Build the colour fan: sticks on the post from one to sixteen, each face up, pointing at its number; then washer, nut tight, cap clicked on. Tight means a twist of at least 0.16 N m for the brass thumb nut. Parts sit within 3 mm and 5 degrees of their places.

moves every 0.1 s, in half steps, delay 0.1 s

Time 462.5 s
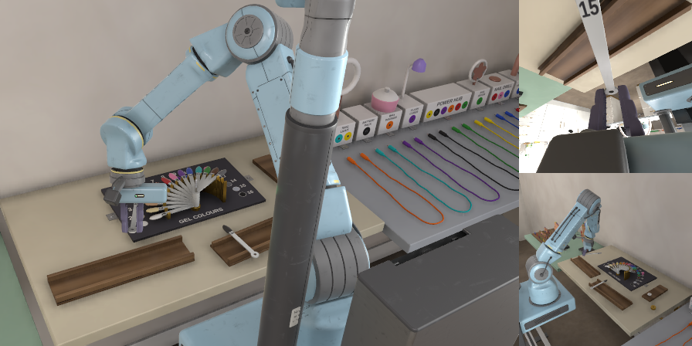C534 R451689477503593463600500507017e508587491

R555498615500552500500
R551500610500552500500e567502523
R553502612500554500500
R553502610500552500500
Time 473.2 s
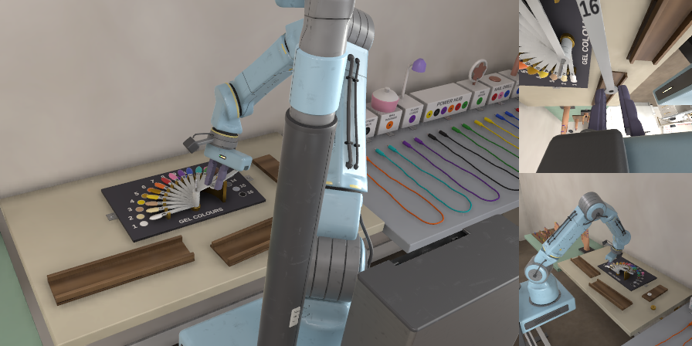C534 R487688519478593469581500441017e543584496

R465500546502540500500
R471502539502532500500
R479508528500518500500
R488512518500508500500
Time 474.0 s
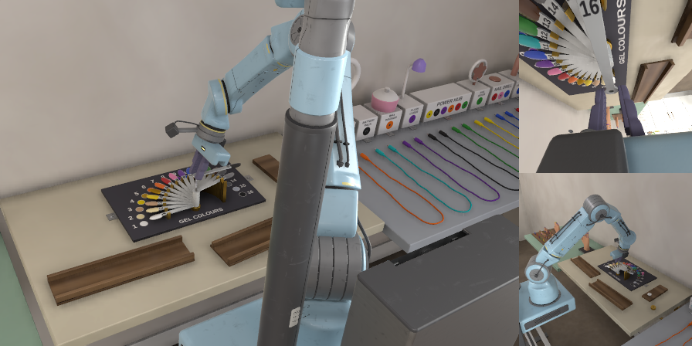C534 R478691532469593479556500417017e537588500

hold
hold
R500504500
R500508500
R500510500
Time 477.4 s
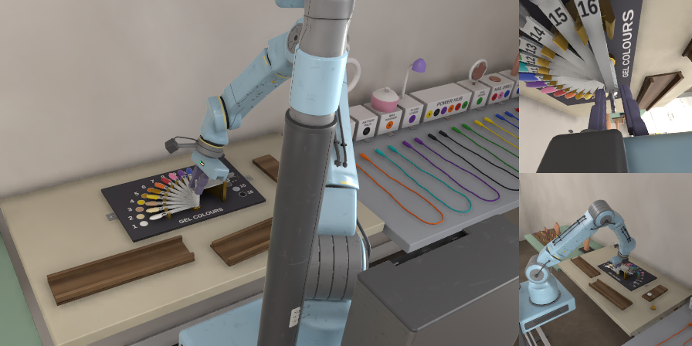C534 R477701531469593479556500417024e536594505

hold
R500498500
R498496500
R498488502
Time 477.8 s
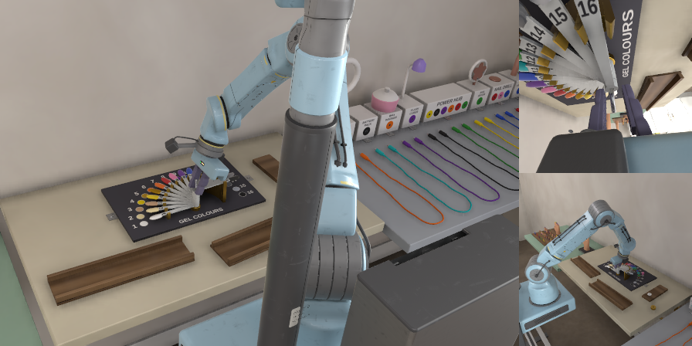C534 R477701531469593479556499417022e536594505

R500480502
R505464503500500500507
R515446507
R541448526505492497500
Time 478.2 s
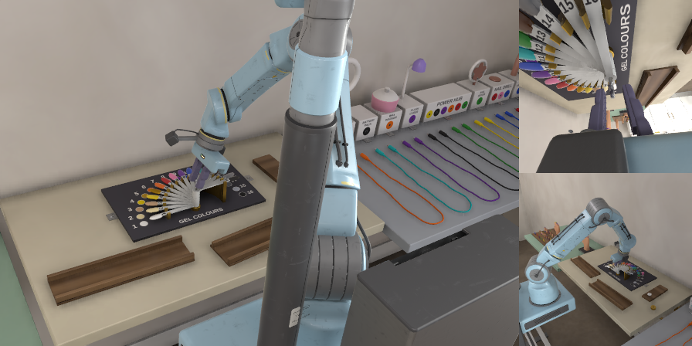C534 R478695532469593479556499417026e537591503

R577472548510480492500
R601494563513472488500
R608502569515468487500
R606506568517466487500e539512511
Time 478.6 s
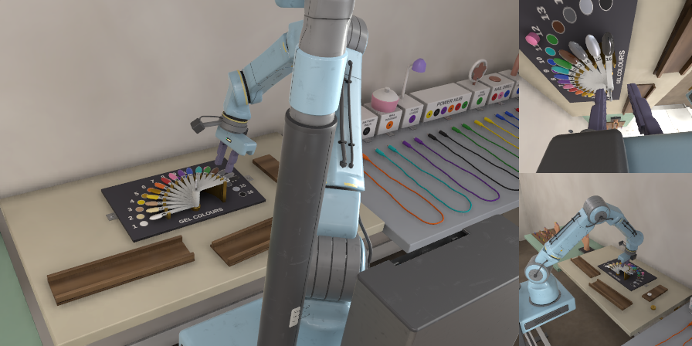C534 R495689543478596482568502427029e543588500

R606514568517468487500e540518515
R604526566517468487500e533524518
R599540563515468487500e528530523
R589548559515470487500e525534526
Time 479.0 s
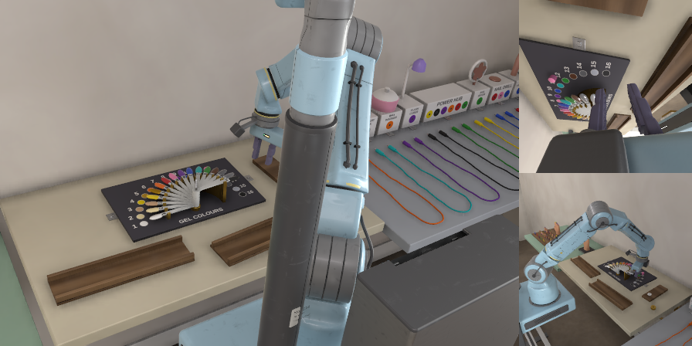C534 R518693557491599490585503447029e551591503

R575548551515474489500e523534524
R561546540512480490500
R543544528508488493500
R525536518505494497500
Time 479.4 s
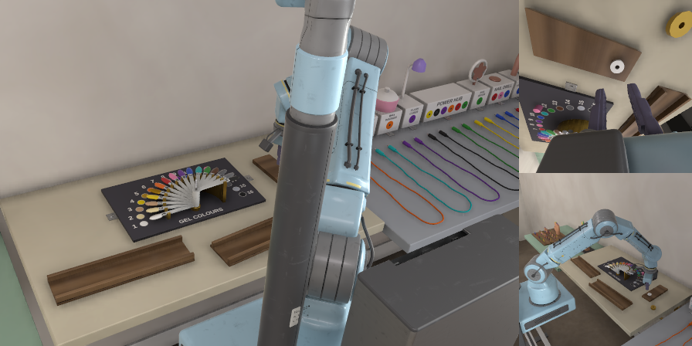C534 R534703567499600498593500462029e556599508

R512526509
R503516503
hold
hold
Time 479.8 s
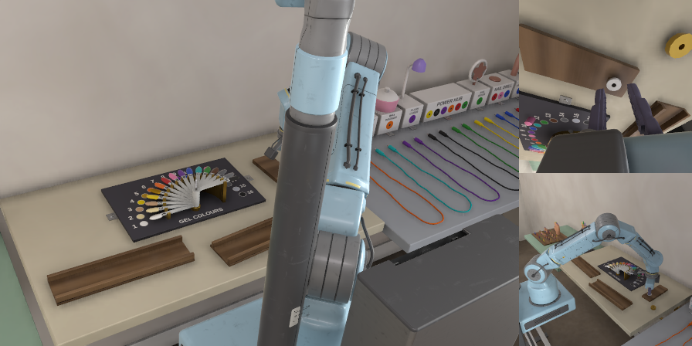C534 R536708569500600500593500464029e557603511

hold
R500504498
R500510498
R500514498
R498516498
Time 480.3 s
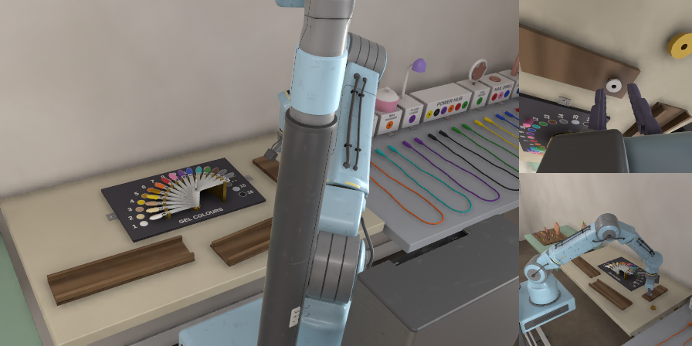C534 R536710569500600500593500464029e557603511

R500514498
R500510500
hold
hold
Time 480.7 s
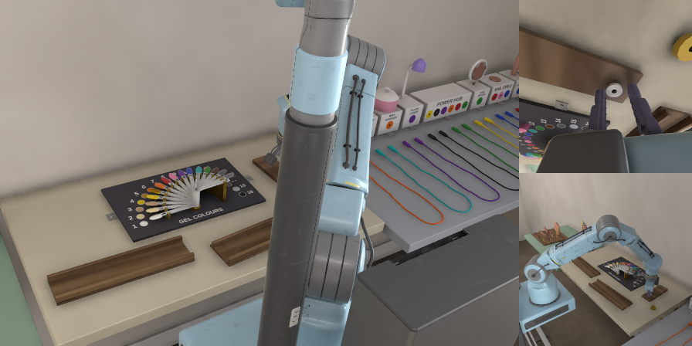C534 R536712569500600500593500464029e557605512

R500500500500500500471
hold
hold
hold
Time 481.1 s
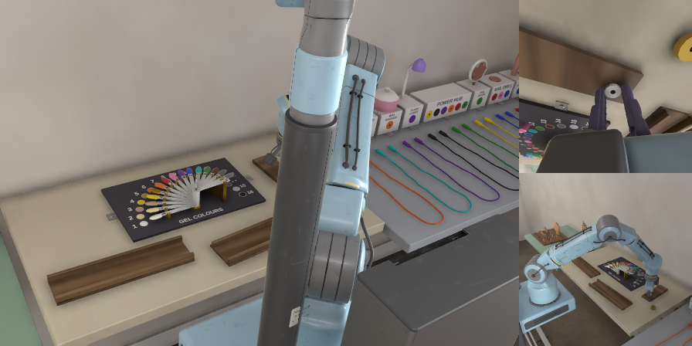C534 R536712569500600500593500464021e557605512

hold
hold
R500490500
R498478498
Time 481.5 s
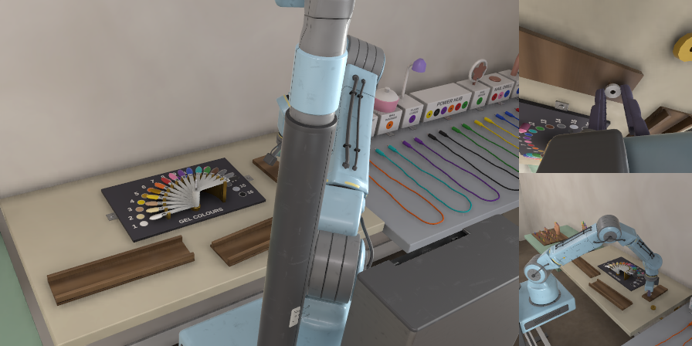C534 R536712569500600500593500464020e557605512

R490460492500496500500
R477444485500488500500
R455430472500476500500
R438428458500466500500e484448462
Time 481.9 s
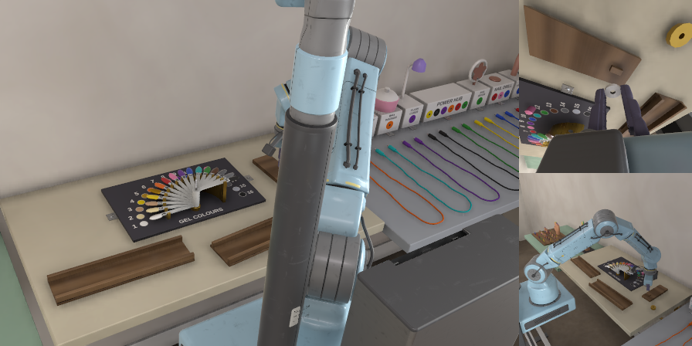C534 R533702566500600500595500470020e556599509

R422436446500460498500e478450462
R413448440498456500500
R404470436498456500500
R400488433500456500500
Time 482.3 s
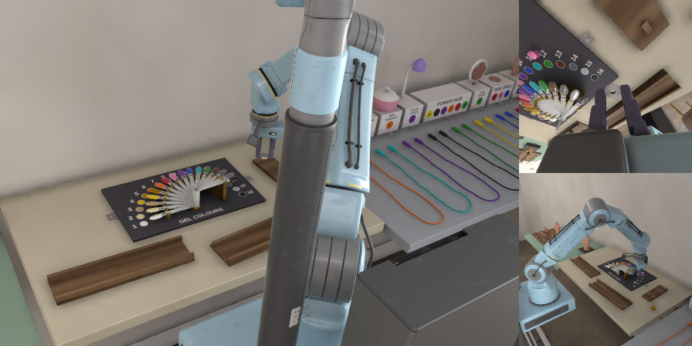C534 R515689554500600500600500500020e550588501

R399498430500456500500
R402500433500458500500
R409500437500460500500e458496495
R413500442500462500500e462500496
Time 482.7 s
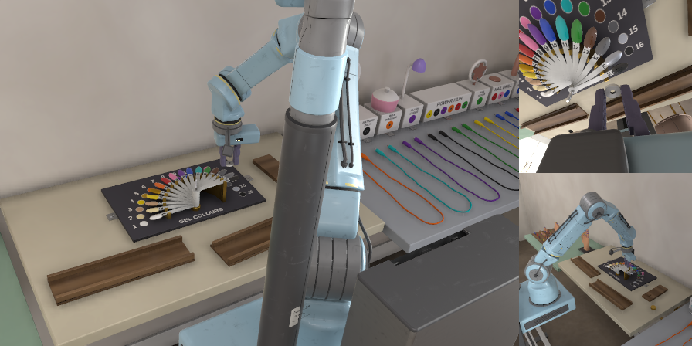C534 R493689540501600500595499533020e540584497

R431502452500472500500
R447504464498482500500
R466506476500490502500
R482510488
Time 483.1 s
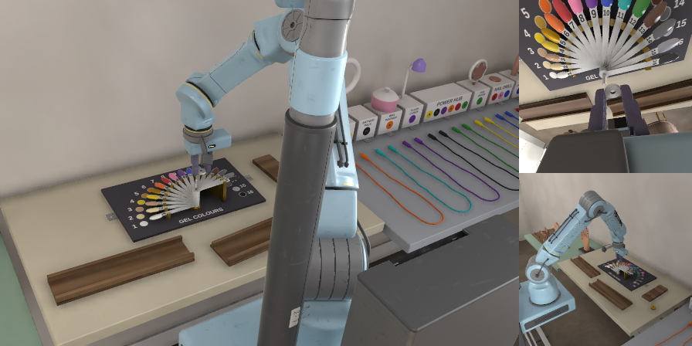C534 R479689530501600500586500550020e532584496

R493512496500500500500
R496516499
R500512500
R502506500
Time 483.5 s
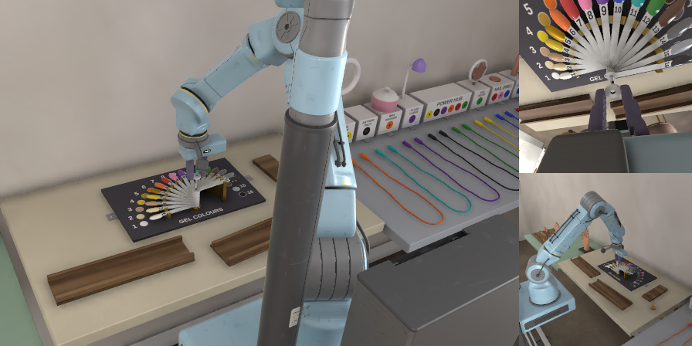C534 R477692529500600500586500551020e529586497

hold
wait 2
R500502500
R500504502
R500508500
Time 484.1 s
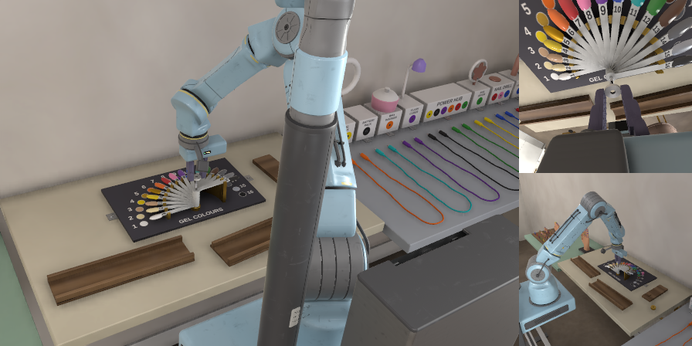C534 R477693529500600500586500551020e529586497

R500512500
R498518500
R498520500
R500520500
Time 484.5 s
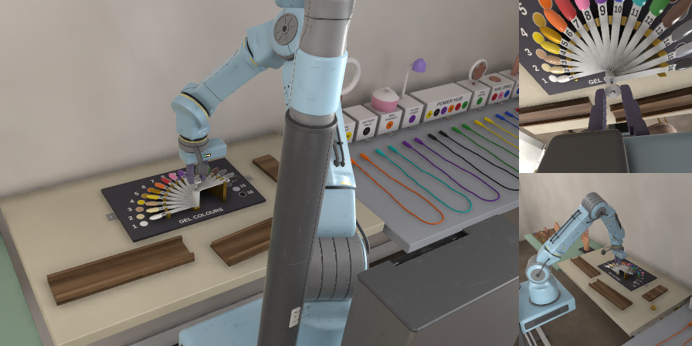C534 R477695529500600500586500551020e528587499

R500518500
R500514500
R500508500
R500504500
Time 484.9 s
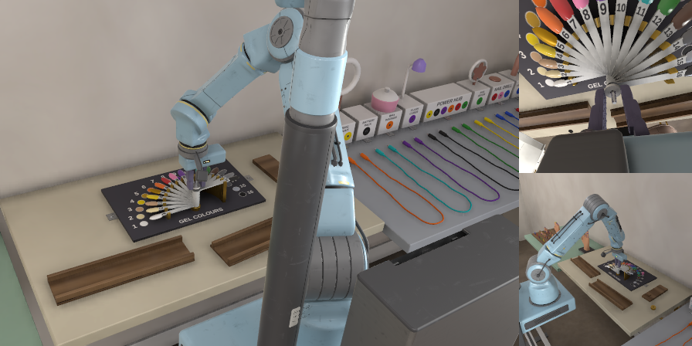C534 R477699529500600500586500551020e527589500

hold
hold
hold
R500502500
R500506500
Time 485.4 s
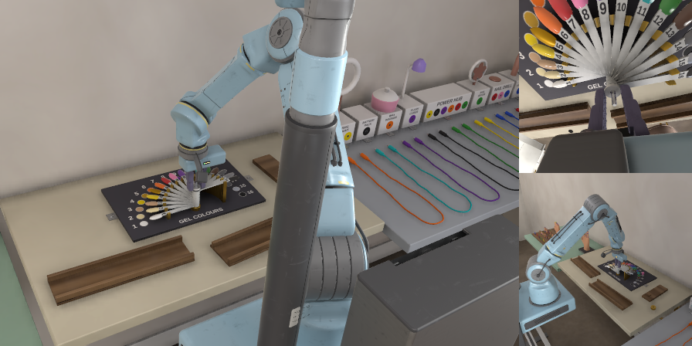C534 R477700529500600500586500551020e527590500

R500506500
R500504500
R500502500
hold
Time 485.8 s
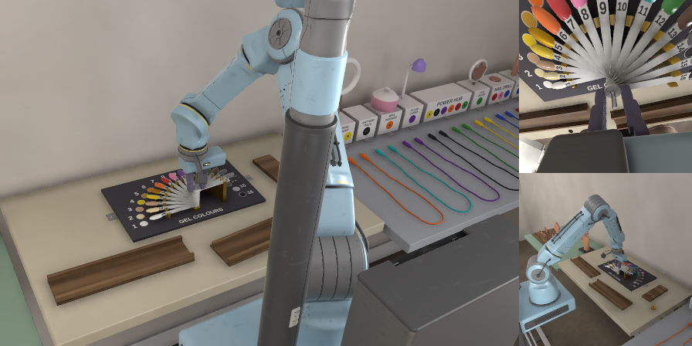C534 R477701529500600500586500551020e526590501

hold
R500500500500500500510
R500500500500500500508
hold
hold
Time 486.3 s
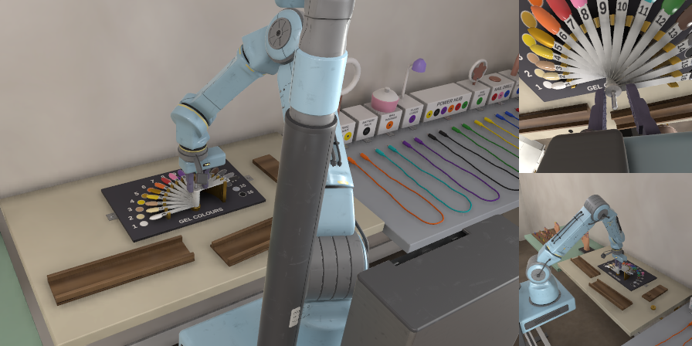C534 R477701529500600500586500551030e526590501

hold
R500498500
R498494500
R498484500
R500474500500500500506
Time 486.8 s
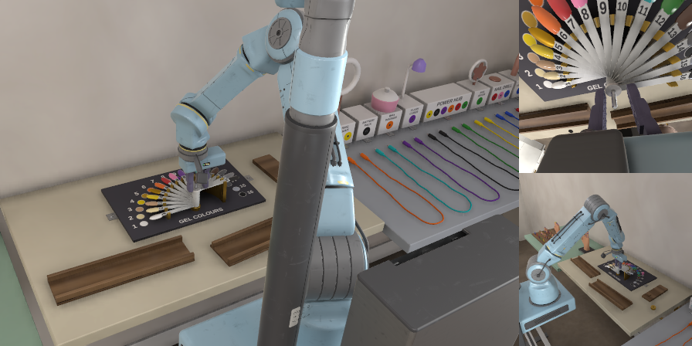C534 R477700529500600500586500551028e526590501

R509454504
R525442510500496500500
R562462524500482500500e559482491
R596488540498468500500e579498505
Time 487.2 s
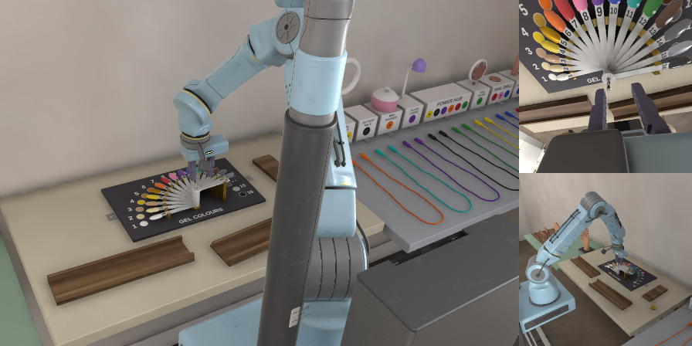C534 R480691530500600500586500552034e530585496

R612500549498460500500e586504509
R612500547500458500500e585506506
R613502545500458500500e584508502
R614502548500458500500e582512500
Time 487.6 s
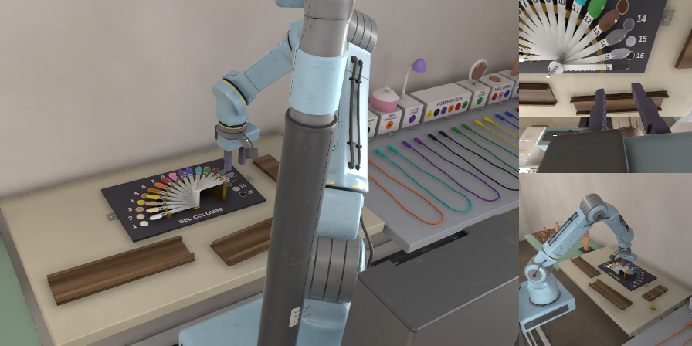C534 R502689539500600500568500573034e548585498

R612500547500456500500e578516499
R613500545500456500500e577518496
R612500547500456500500e574522498
R612500547500458500500e570526497
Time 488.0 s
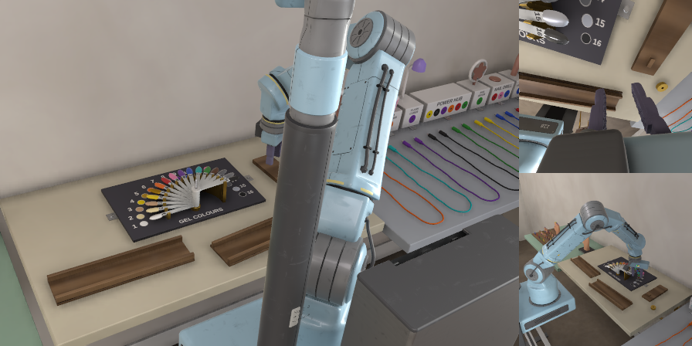C534 R527689549500600500541500591034e566589497

R612500547500458500500e566528496
R611502545500458500500e562532497
R600516541500464498500e552536503
R584534535502472498500
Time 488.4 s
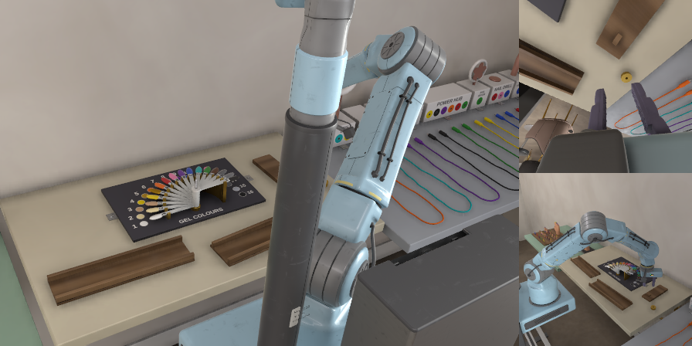C534 R551689560500600499511501599034e581595497

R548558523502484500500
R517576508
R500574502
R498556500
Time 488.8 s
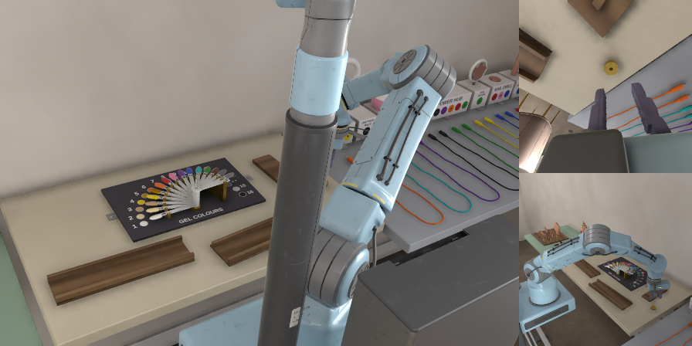C534 R563701565500600500497500600034e587605501

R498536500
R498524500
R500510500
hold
